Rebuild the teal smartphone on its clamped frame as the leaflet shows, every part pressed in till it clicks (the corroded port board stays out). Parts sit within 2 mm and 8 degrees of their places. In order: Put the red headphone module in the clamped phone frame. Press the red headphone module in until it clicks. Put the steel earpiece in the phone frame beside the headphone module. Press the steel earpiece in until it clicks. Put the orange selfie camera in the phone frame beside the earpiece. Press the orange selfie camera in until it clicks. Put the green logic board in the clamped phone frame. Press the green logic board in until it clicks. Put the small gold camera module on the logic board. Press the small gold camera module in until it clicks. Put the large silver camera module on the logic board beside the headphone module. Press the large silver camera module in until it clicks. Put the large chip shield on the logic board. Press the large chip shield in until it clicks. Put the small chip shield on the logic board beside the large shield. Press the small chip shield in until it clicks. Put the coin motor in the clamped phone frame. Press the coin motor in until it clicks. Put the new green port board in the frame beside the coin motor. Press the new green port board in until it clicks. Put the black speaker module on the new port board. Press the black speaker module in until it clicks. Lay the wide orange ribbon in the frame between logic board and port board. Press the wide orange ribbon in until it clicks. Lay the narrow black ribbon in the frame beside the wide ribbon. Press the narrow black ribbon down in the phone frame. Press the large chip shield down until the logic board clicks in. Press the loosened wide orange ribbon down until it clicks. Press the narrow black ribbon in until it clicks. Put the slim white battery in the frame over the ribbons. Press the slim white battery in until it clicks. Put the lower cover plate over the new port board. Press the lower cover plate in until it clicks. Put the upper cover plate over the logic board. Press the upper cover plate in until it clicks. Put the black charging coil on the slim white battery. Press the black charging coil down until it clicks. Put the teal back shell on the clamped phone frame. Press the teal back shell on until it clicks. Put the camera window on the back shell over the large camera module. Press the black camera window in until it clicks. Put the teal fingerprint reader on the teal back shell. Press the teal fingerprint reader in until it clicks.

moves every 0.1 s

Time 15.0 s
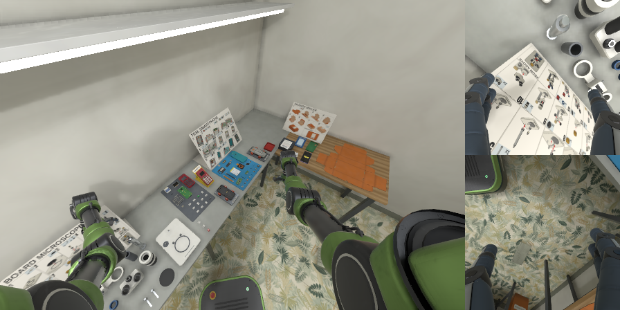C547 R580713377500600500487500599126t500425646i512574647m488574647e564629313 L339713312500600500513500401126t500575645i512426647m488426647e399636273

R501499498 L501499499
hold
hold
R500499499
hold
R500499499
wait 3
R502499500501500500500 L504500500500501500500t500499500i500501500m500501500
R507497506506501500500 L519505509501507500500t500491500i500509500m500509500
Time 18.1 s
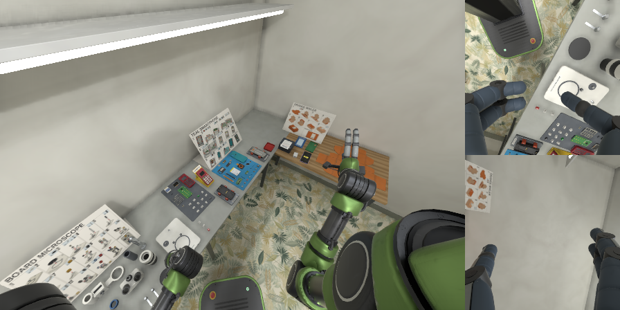C546 R618605364535482592467406494126t500425646i512574647m488574647e558656258 L445706278499600501403499526042t500531632i512472630m488472630e422646197

L501499500t500499497i500499500m500499500
Lt500503496
Lt500502498i500496502m500496502
R499499498 Lt500501500i500498501m500498501
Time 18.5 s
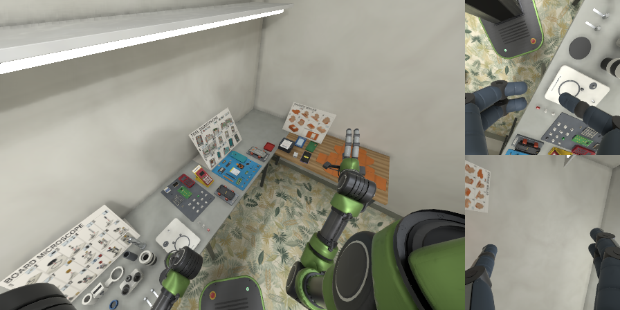C546 R618605364534480592466406493126t500425646i512574647m488574647e557656257 L445706277500600500403500526039t500530629i512473630m488473630e422645196

hold
R499498498 L499500498
R499498498 L500500498i500499500m500499500
hold
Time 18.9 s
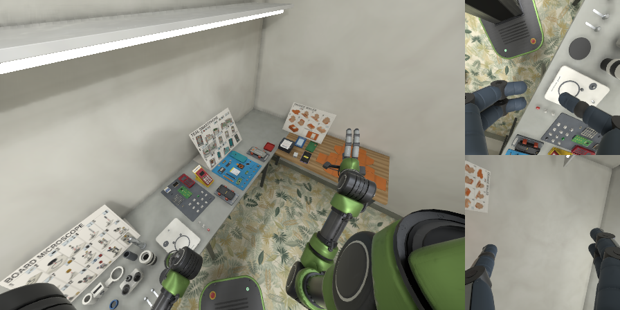C546 R617604364534480592466406493126t500425646i512574647m488574647e557656257 L445706277500600500403500526039t500529630i512473630m488473630e422645196

hold
hold
hold
B501498500
B505494501
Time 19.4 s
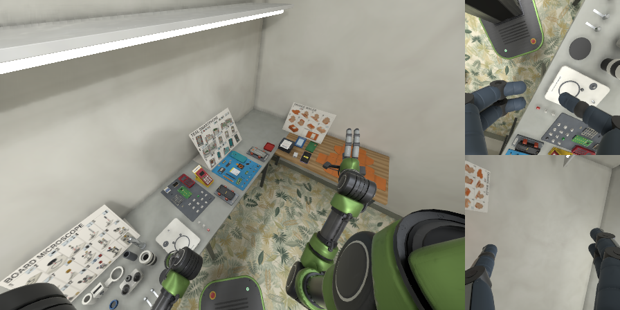C546 R617604364534480592466406492126t500425646i512574647m488574647e557656257 L445706277500600501403500526040t500529630i512472631m488472631e422645197

B509489502
B513485503
B516480504
B520475505
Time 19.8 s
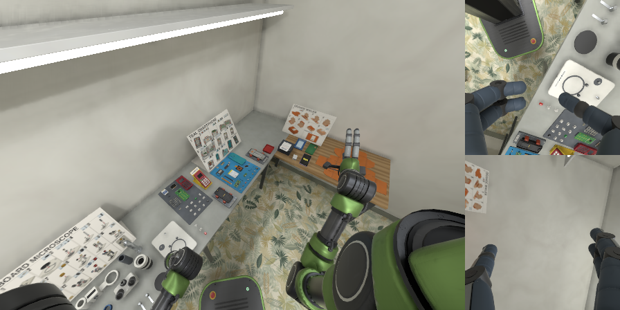C546 R618604364534480592466406492126t500425646i512574647m488574647e557656256 L446706277500600501403500526040t500529630i512472631m488472631e421645196

B524470505
R502501500 B527466506
B530463507
B533459507
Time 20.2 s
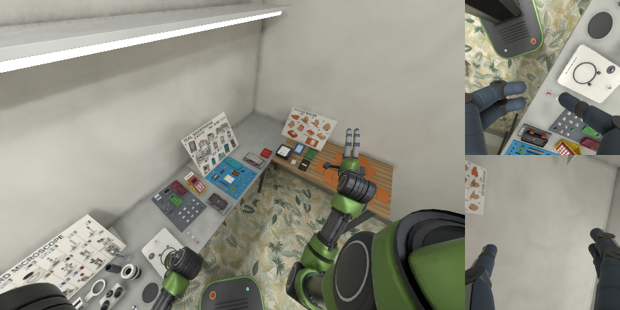C546 R617604364534480592466406492126t500425646i512574647m488574647e555656255 L445706277500600501403500526040t500529630i512472631m488472631e420645195

B536456508
B538453509
B540450509
B542447509
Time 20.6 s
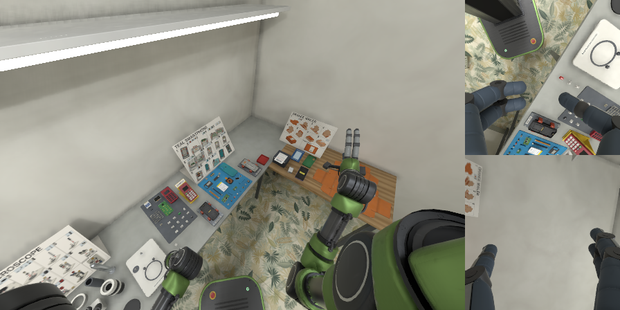C546 R617604364534480592466406492126t500425646i512574647m488574647e555656254 L445706277500600501403500526040t500529630i512472631m488472631e419645194

B544446510
B545445510
B546443510
B547442511
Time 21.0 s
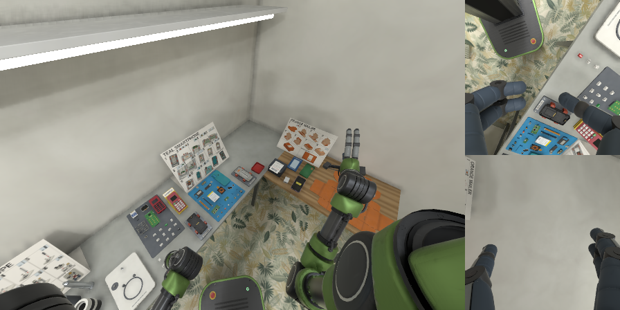C546 R617604364534480592466406493126t500425646i512574647m488574647e554656254 L445706277500600501403500526040t500529630i512472631m488472631e419645194

B547443511
B546443510
B546443510
B546444510
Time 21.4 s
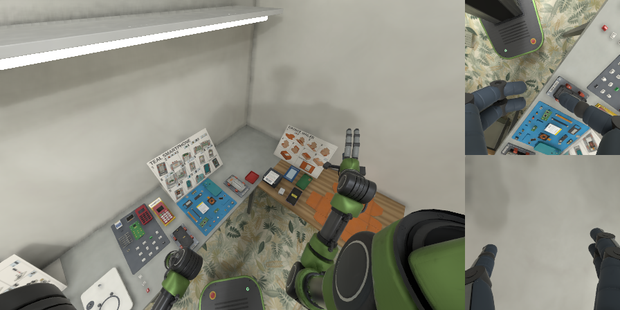C546 R617604364534480592467406493126t500425646i512574647m488574647e554656254 L445706277500600500403500526040t500529630i512472631m488472631e419645194

B544446510
B542448510
B541450510
B539452509
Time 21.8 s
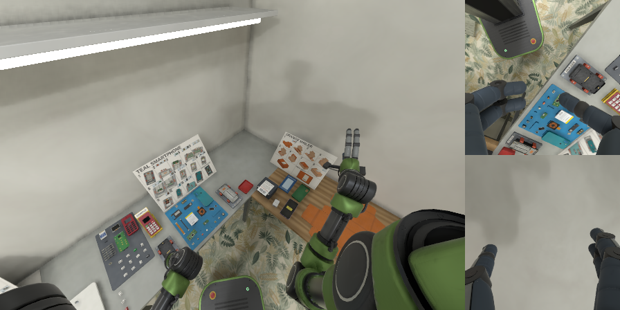C546 R617605364534481592467406493126t500425646i512574647m488574647e554656254 L445706277500600500403500526040t500529630i512472631m488472631e419645194

B536455508
B534458507
B531462507
B528465506
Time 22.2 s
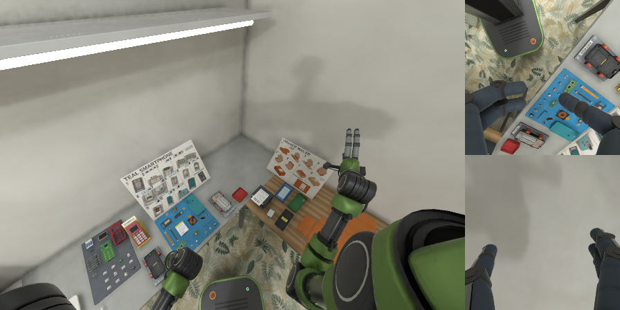C547 R617605363534481592467406493126t500425646i512574647m488574647e555656254 L445706277500600500403499526040t500529630i512472631m488472631e419645194

B524470505
B521474505
B517479504
B513483503
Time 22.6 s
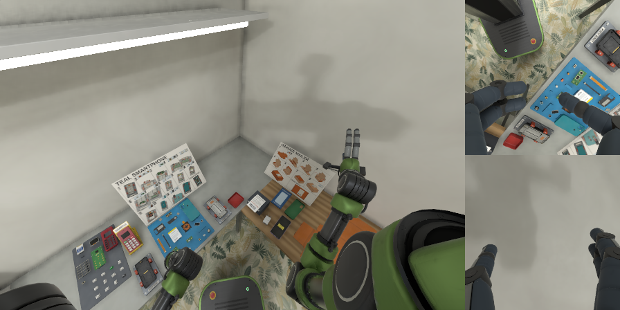C547 R617605363534481592467406493126t500425646i512574647m488574647e555656255 L445706277500600500403500526040t500529630i512472631m488472631e420645195

B509488502
B506493502
B504499501
B509506500
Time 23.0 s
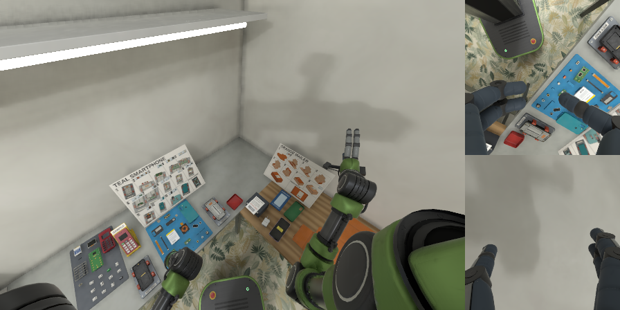C546 R617605363534480592467406493126t500425646i512574647m488574647e556656256 L445706277499600500403499526040t500529630i512472631m488472631e421645196

B521515499
B534523499
B542529499
B546531500
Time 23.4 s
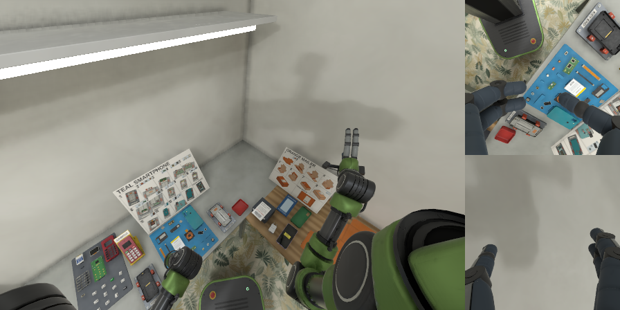C546 R617604364534480592466406492126t500425646i512574647m488574647e558656256 L444706278500600501403499526040t500529630i512472631m488472631e423645195

B546531500
B540527499
B530520499
B517511500
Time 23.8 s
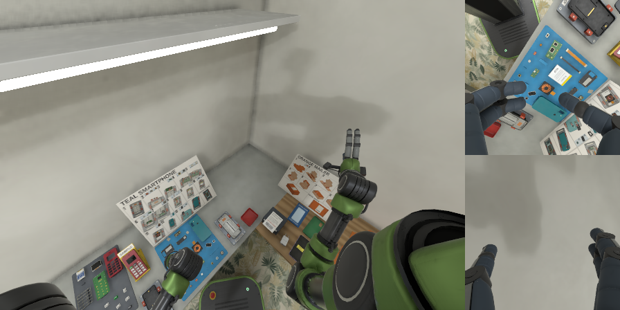C547 R618604362534481592466406493126t500425646i512574647m488574647e560656253 L446706275500600500403500526040t500529630i512472631m488472631e424645193

hold
hold
hold
hold
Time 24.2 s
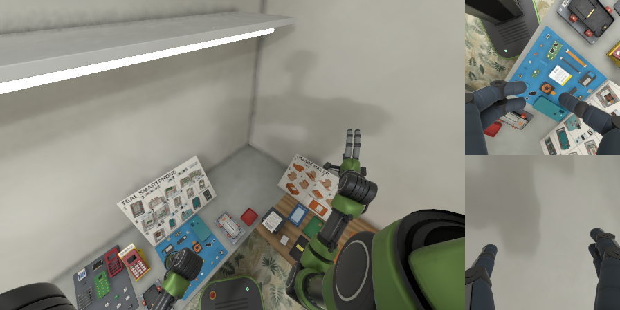C546 R617604364535480592467406492126t500425646i512574647m488574647e556656258 L445706277499600501403499526040t500529630i512472631m488472631e420645198

hold
hold
hold
hold
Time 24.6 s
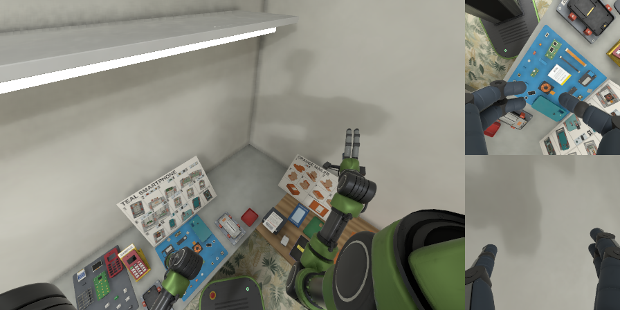C547 R617604363534480592466406493126t500425646i512574647m488574647e558656256 L445706277500600500403500526040t500529630i512472631m488472631e422645196

L501499497500500500500
hold
hold
hold
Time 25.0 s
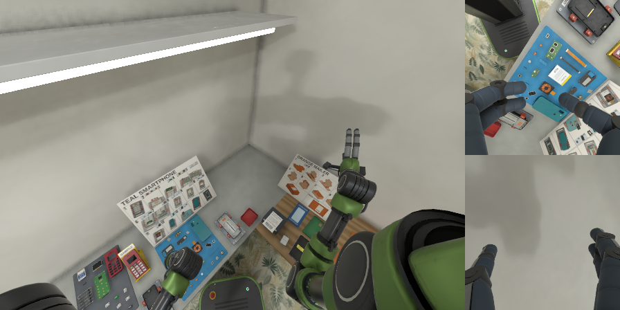C546 R617604364534480592467406492126t500425646i512574647m488574647e557656257 L445706277500600500403500526040t500529630i512472631m488472631e421645197

hold
R499503500e500503500 L499503500e500503500
R500509499e500510500 L500509499e500509500
R500517498e500518500 L500517499e500518500
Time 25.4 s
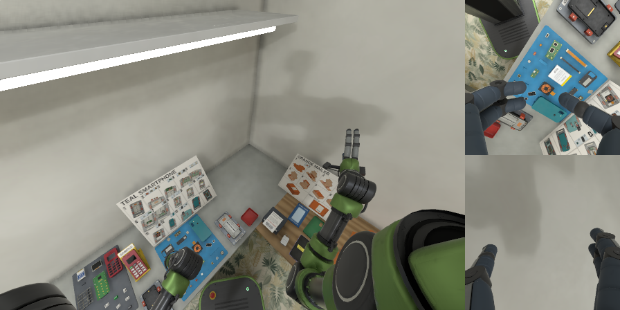C546 R617605364534480592466406493126t500425646i512574647m488574647e557655257 L445706277500600500403500526040t500529630i512472631m488472631e422645196

R500525498e499524499 L500525499e500524500
R500531499e498527496 L500532499e500527500
R500531499e498527497 L500531499e500527500
R500529499e499527498 L500530499e500527500
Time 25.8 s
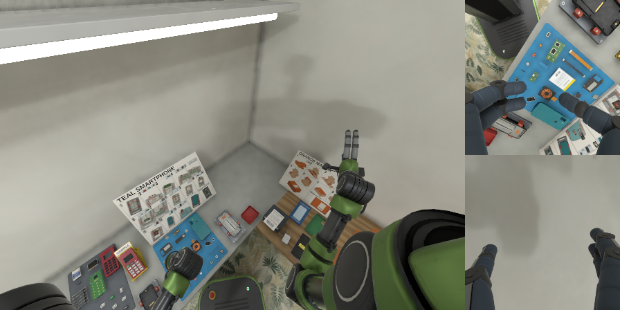C546 R617606364534480592467406493126t500425646i512574647m488574647e556655256 L445708277500600500403500526040t500529630i512472631m488472631e422644196

R500526499e500527500 L500527499e500527500
R500527499e500527500 L500528499e500527500
R500525499e500527500 L500526499e500527500
R499525499e500526500 L500526499e500526500
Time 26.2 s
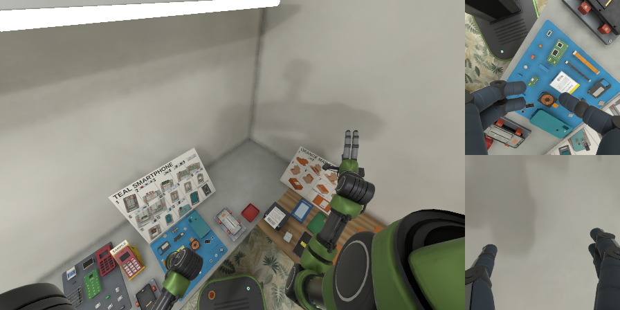C546 R617606364534480592466406493126t500425646i512574647m488574647e556655256 L445708277500600500403500526040t500529630i512472631m488472631e422644196

R499524499e500526501 L500524499e500526500
R499525499e500526500 L499525499e500526500
R500523499e501526502 L499523499e500526500
R500518499e503525505 L499519500e500525500
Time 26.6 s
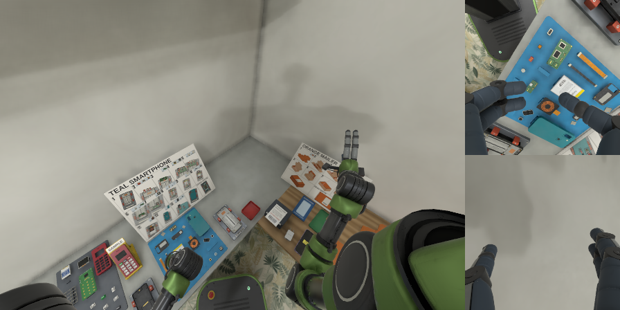C546 R617606364534480592466406493126t500425646i512574647m488574647e556655256 L445707277500600500403500526040t500529630i512472631m488472631e422644196

R500510499e503517504 L500511500
hold
hold
L500500499
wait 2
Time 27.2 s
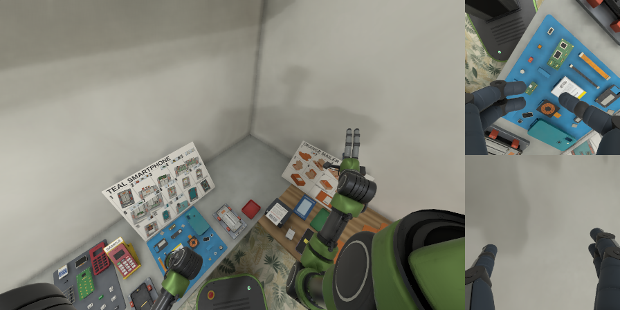C546 R617604364534480592466406492126t500425646i512574647m488574647e557656257 L445706277500600500403500526040t500529630i512472631m488472631e422645196

L503510496501504501500t500492500i500507500m500507500
L507522492501508503500t500488500i500512500m500512500
L513538486502514505500t500487499i500512500m500512500
L516547483502517507500t500494499i500505500m500505500
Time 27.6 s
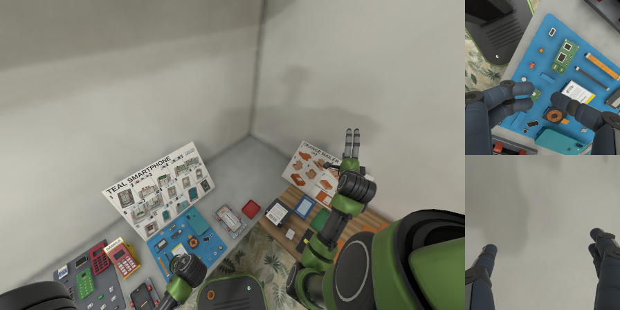C546 R617604364534480592466406493126t500425646i512574647m488574647e557656257 L448714274496600502407495536017t500517630i512483631m488483631e417645198

L515545484502517506500t500493496i500505498m500505498
L511536487502513505500t500497500i500503500m500503500
L506521492502508502500t500495498i500504499m500504499
L503510496t500489494i500509496m500509496
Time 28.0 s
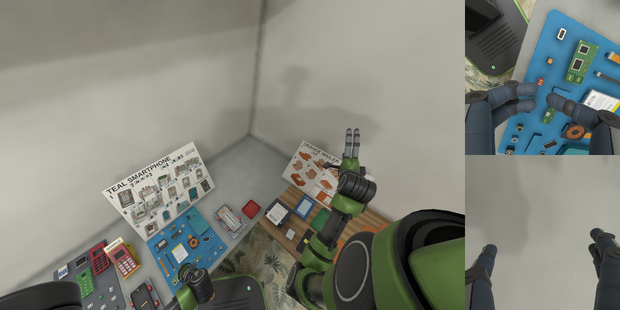C546 R617604364534480592466406493126t500425646i512574647m488574647e557656257 L452726270491599505413489549008t500512627i512487630m488487630e408645207

Lt500499500i500501500m500501500
Lt500495498i500505498m500505498
Lt500506505i500498503m500498503
hold
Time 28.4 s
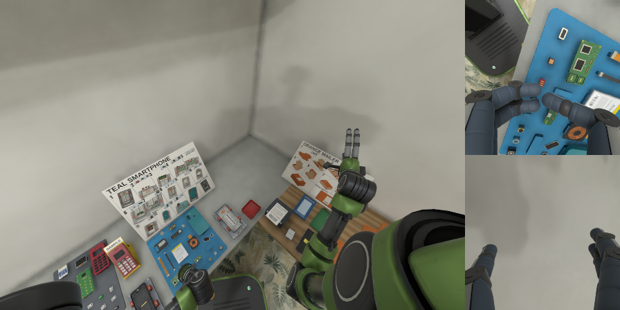C546 R617604364534480592466406493126t500425646i512574647m488574647e557656257 L452726270491599506414489549002t500510627i512490629m488490629e408645208

hold
hold
L501499500
hold
hold
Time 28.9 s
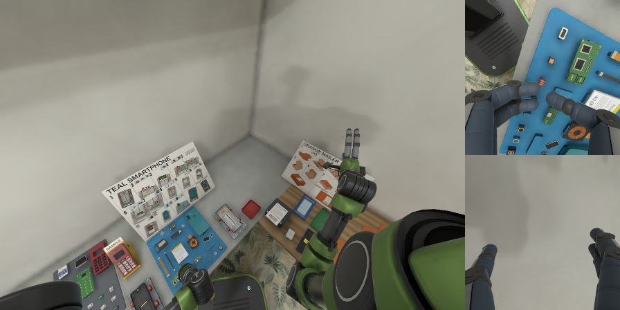C546 R617604364534480592466406493126t500425646i512574647m488574647e557656257 L452726270491599506414490549007t500513630i512488631m488488631e408645208

L500500500
hold
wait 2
L500507499
L500513499
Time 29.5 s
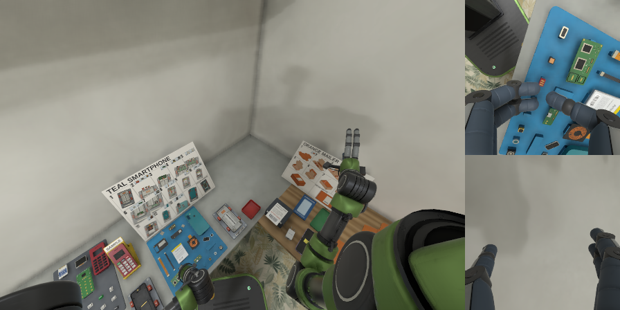C546 R617604364534480592466406493126t500425646i512574647m488574647e557656257 L452727271491599506414490549007t500513630i512488631m488488631e408645208

L500516499
L500514500500500500500
L500510499
L500506499
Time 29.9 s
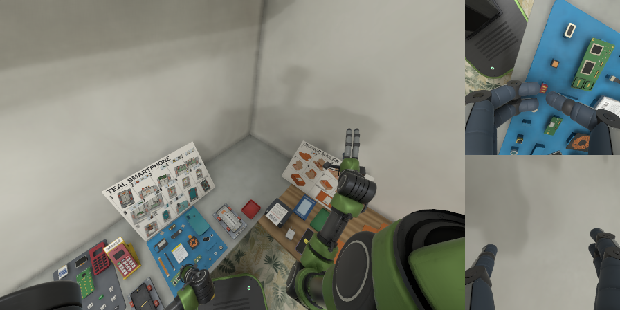C546 R617604364534480592466406493126t500425646i512574647m488574647e557656257 L452732270491599505414489549007t500513630i512488631m488488631e409646209

hold
hold
hold
Lt500495500i500505500m500505500
hold
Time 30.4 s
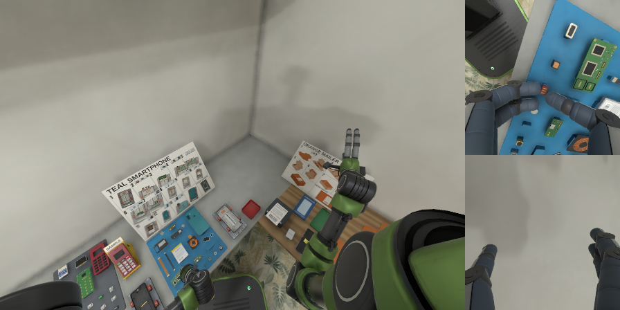C546 R617604364534480592466406493126t500425646i512574647m488574647e557656257 L452732270491599505414490549003t500511630i512490631m488490631e410646209

Lt500495500i500505500m500505500
Lt500499499i500501499m500501499
L500499500t500498499i500502499m500501499
L500497500
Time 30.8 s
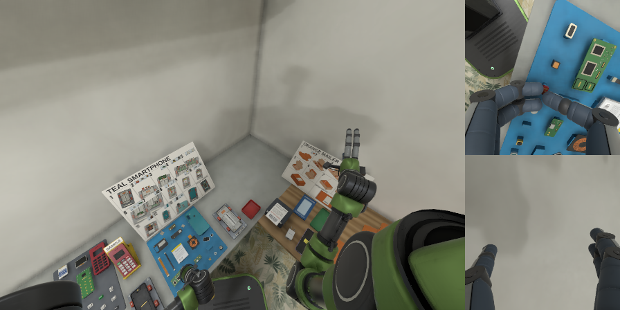C546 R617604364534480592466406493126t500425646i512574647m488574647e557656257 L452732271491599505414490549000t500508629i512492631m488493630e409646209

L500494500t500498499m500501500
L499491499
L499489499
L500487499
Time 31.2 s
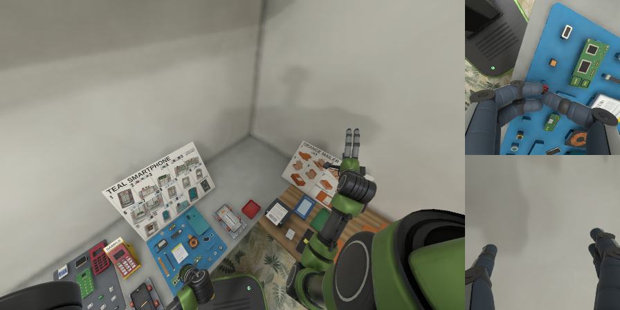C546 R617604364534480592466406493126t500425646i512574647m488574647e557656257 L452729270491599505414490549000t500508629i512492631m488494630e409646208

L500489499
L500493499
hold
hold
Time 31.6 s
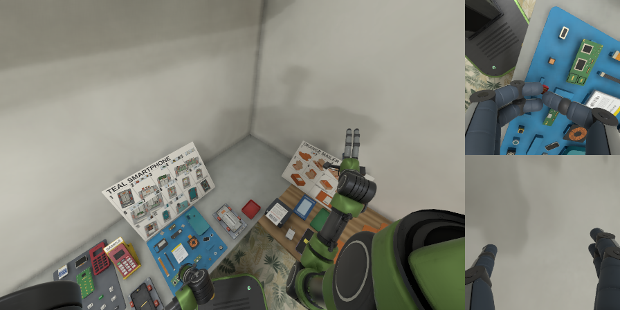C546 R617604364534480592466406493126t500425646i512574647m488574647e557656257 L452727270491599505414490549000t500508629i512492631m488494630e408645208

hold
L505490512
L510483527
L518483548500501500500
L522491562
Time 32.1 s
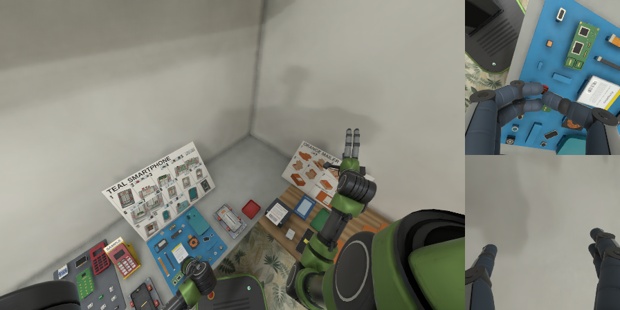C546 R617604364534480592466406493126t500425646i512574647m488574647e557656257 L455723278491599505414490550000t500508629i512492631m488494630e415648209

L525496572
L526499576
L527499577
L527499577501501500500
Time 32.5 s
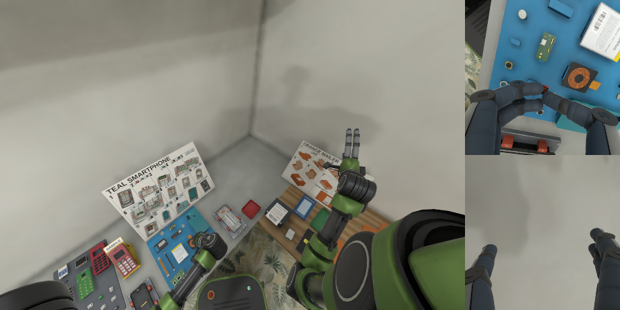C546 R617604364534481592467406493126t500425646i512574647m488574647e557656257 L464722303491599505414490550000t500508629i512492631m488494630e433655223

L526499576
L526499576
L526499575500501500500
L526499573
